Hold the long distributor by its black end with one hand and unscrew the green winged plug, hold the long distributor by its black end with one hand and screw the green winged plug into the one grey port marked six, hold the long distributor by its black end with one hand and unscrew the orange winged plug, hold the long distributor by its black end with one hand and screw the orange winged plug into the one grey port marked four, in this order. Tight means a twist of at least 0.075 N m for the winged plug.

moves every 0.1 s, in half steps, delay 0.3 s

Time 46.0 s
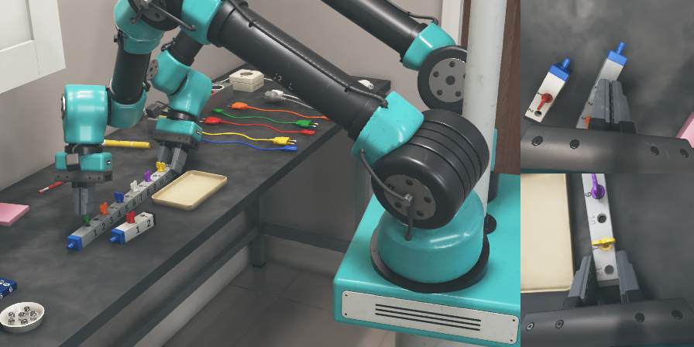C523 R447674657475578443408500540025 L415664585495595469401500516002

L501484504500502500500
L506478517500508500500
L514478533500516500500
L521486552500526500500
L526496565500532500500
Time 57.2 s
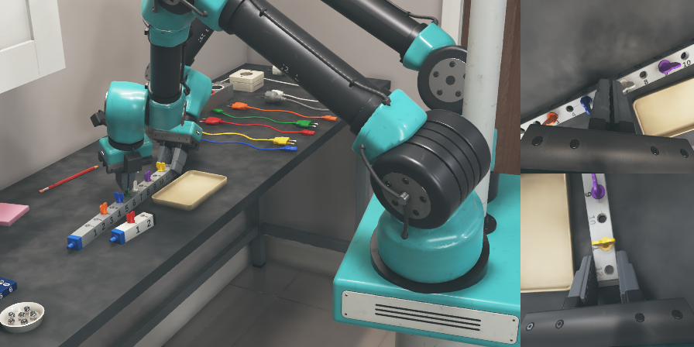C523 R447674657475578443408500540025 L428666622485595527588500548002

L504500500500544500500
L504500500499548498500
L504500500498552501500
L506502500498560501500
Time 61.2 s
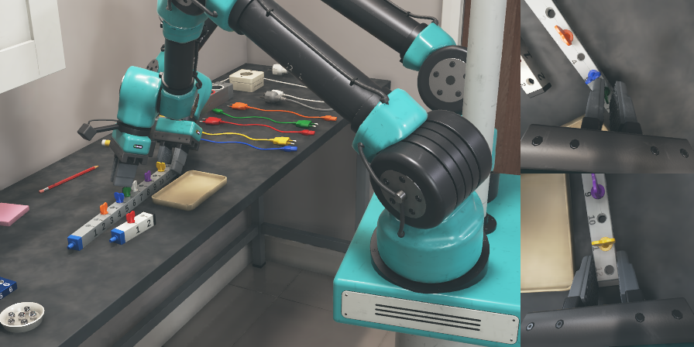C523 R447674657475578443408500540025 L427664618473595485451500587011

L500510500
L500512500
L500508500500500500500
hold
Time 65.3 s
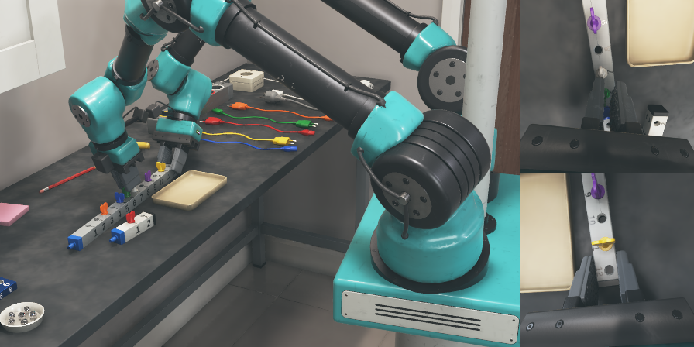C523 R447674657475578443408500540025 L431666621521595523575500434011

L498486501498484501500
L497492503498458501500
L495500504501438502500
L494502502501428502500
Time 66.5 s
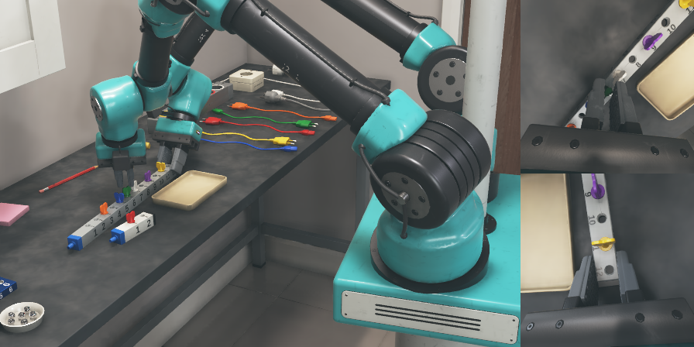C523 R447674657475578443408500540025 L429664622495595530599500516011

L497500499502460499500
L497500497500458500500
L495500498501452502500
L495502498501446502500
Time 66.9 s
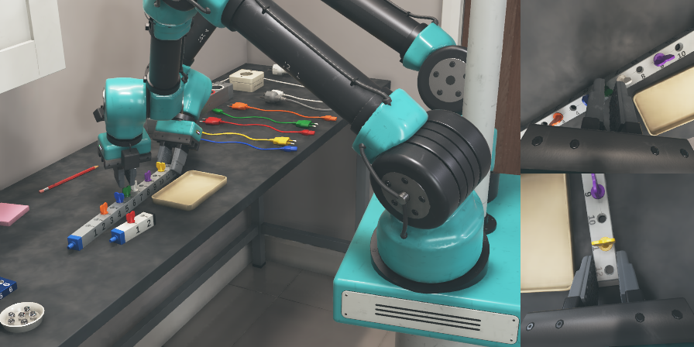C523 R447674657475578443408500540025 L428664622486595527589500546011

L496500495500438500500
L498500494502428499500
L496500495502416499500
L497500492500404500500
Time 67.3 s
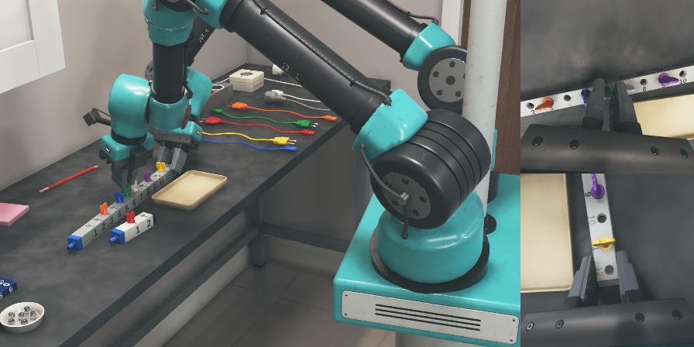C523 R447674657475578443408500540025 L428664621477595520567501574011

L499500492500396500500
L501500491499394503500
L504500492498400501500
L504500494500416500500
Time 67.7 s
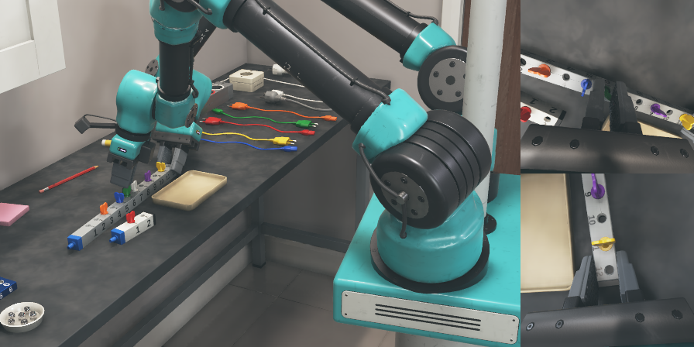C523 R447674657475578443408500540025 L427664620470595504511500599011

L503500497500434500500
L504502499500454500500
L502506499500474500500
L500512500498490501500
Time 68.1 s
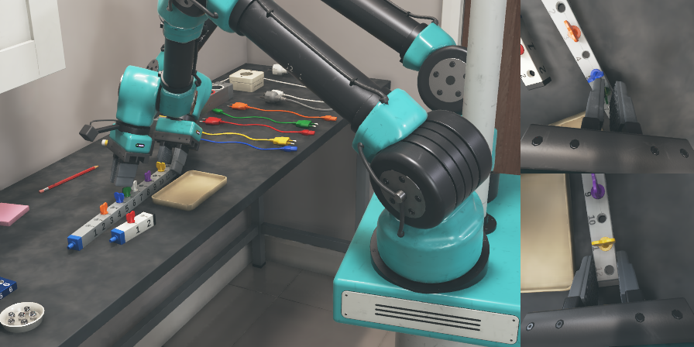C523 R447674657475578443408500540025 L428664618475595482443500582011

L500512500
L500506500500500500500
hold
hold
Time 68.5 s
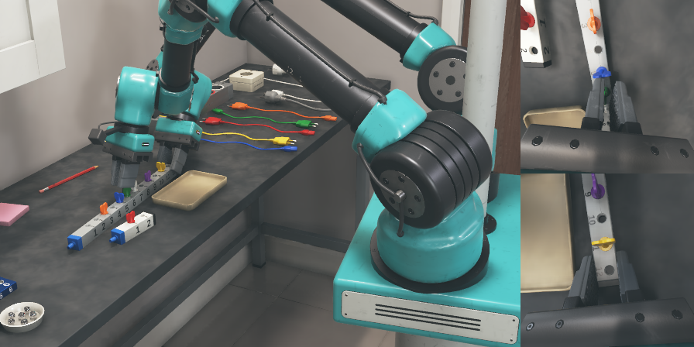C523 R447674657475578443408500540025 L428666618479595477425500566011

L500500500500500500497
hold
L500500500500500500490
hold
hold
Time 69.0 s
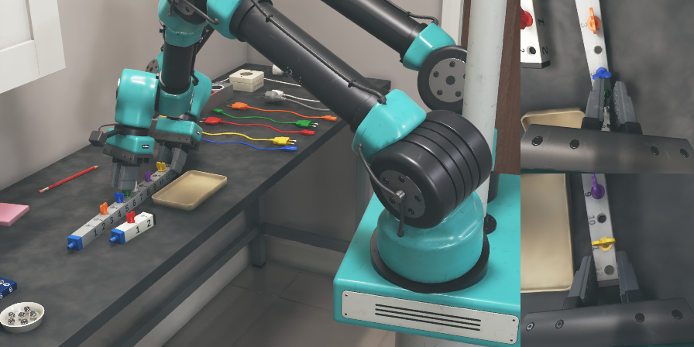C523 R447674657475578443408500540025 L428667618479595477425500566009

L500500500500506500500
L498500501500534500500
L495500504500568500500
L496500506500592500500
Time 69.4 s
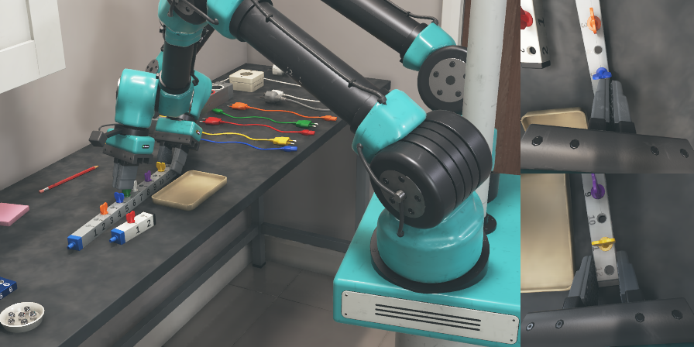C523 R447674657475578443408500540025 L428667618479595477425500566002

L496500508500600500500
L499500509499604498500
L501500508497606499500
L503500508500598500500
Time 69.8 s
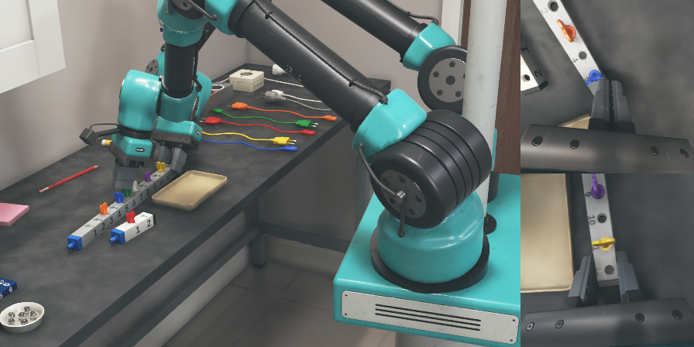C523 R447674657475578443408500540025 L427667618471595488461500592002

L505502507500592500500
L504500505500578500500
L503500503500566500500
L503500503498556501500
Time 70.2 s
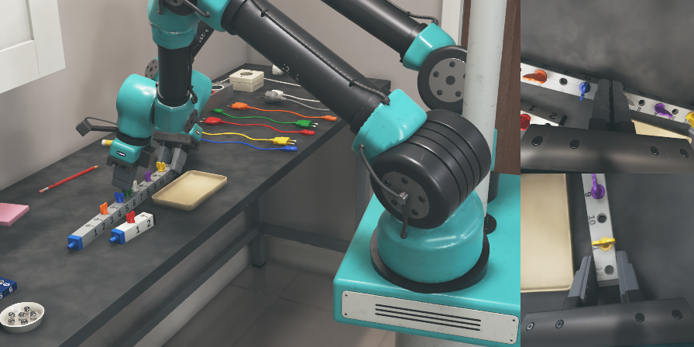C523 R447674657475578443408500540025 L427667620471595511535500593002

L503500503498548501500
L503502501498540501500
L503502501500538500500
L503502501499538498500
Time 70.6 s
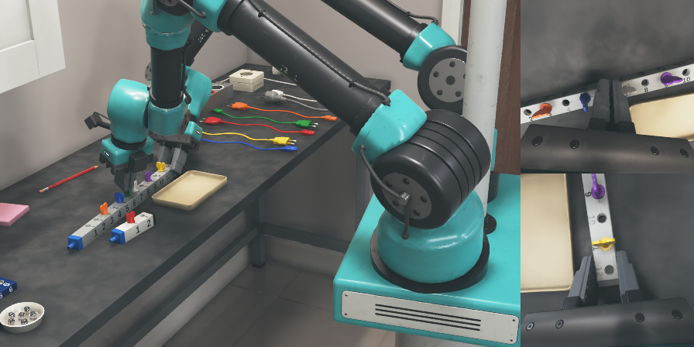C523 R447674657475578443408500540025 L428666621480595524577500564002

L503502501498540501500
L504502500498542501500
L504502500500544500500
L504502500500548500500
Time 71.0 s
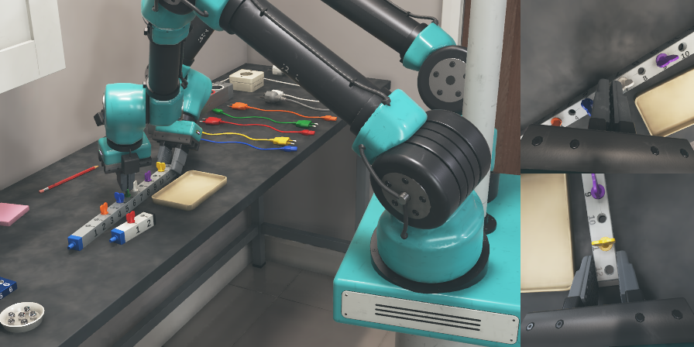C523 R447674657475578443408500540025 L429666622488595529592499539002

L504502500498552501500
L504502499498560501500
L506502498500568500500
L506502498500574500500
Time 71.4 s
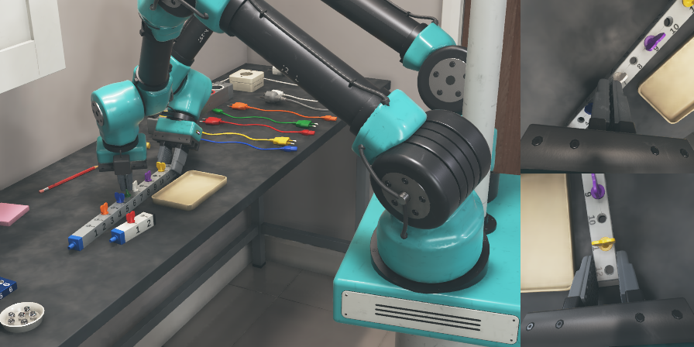C523 R447674657475578443408500540025 L430666622498595531600500507002

L505502496498578501500
L503500497500564500510
L501500497500534500509
hold
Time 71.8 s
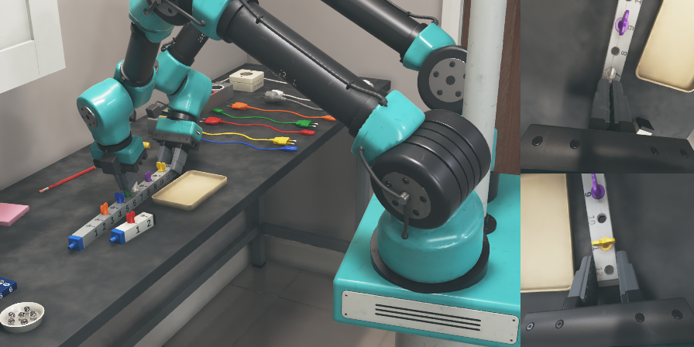C523 R447674657475578443408500540025 L431667622513595528591500458002

hold
L500496500
L500488500
L498486501500486500500
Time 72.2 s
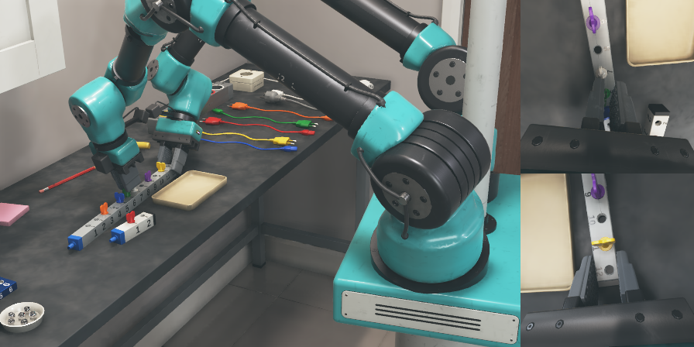C523 R447674657475578443408500540025 L431667621521595523575500434011

L497492503500460500500
L495498504500438500500
L494502502500428500500
L494500502500426500500
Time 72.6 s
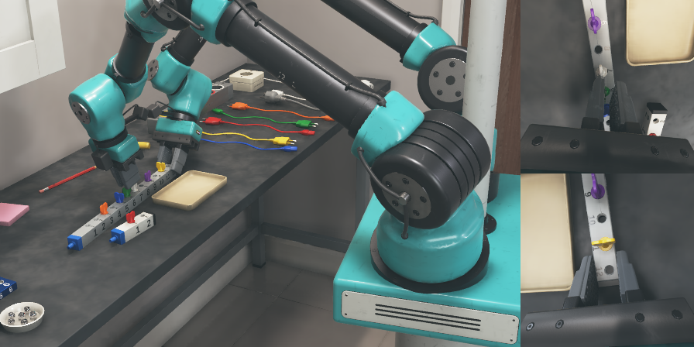C523 R447674657475578443408500540025 L431665621520595524577500437011

L494500502500432500500
L496500500500438500500
L496500500500446500500
L496500500501452502500
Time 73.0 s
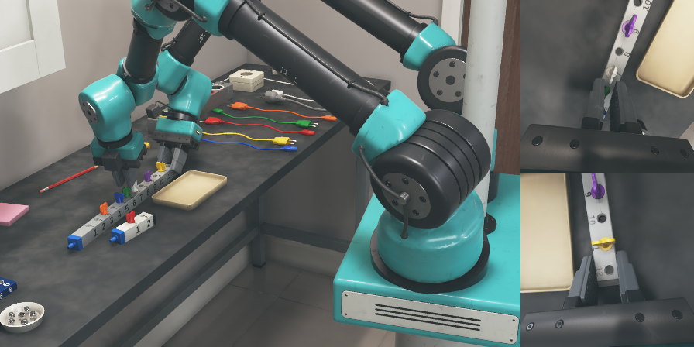C523 R447674657475578443408500540025 L430665622506595530598500482011

L496500500501454502500
L497500499500458500500
L497502499500460500500
L497502499500458500500
